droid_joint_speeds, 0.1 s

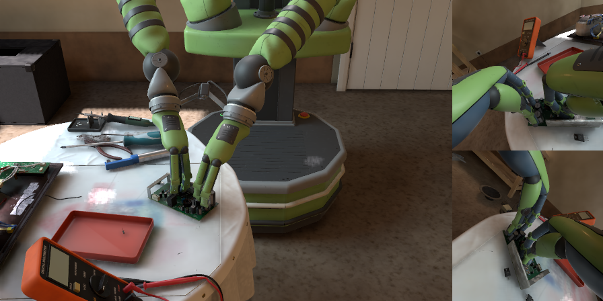R joints 13 58 16 86 -120 15 81, 801 -193 26, 13 -3 -99, 95 28 12, 0, tips 16 40 145, 25 47 145, 5 46 144. L joints -12 80 16 50 -63 21 49, 844 -126 41, 3 -24 -97, -98 20 -8, 24, tips 15 -19 147, 24 -55 146, 6 -61 143. Torso joints 276. Camera 1600 -34 604, -85 -6 -52, -6 100 -2

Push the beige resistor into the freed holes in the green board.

[0.00, 0.00, 0.00, 0.00, 0.00, 0.00, 0.00, 1.00, 0.000, 0.000, 0.000, 0.000, 0.000, 0.000, 0.000, 0.000, 0.000, 0.00, 0.00, 0.00, 0.00, 0.00, 0.00, 0.00, 0.92, 0.000, 0.000, 0.000, 0.000, 0.000, 0.000, 0.000, 0.000, 0.000, 0.000]
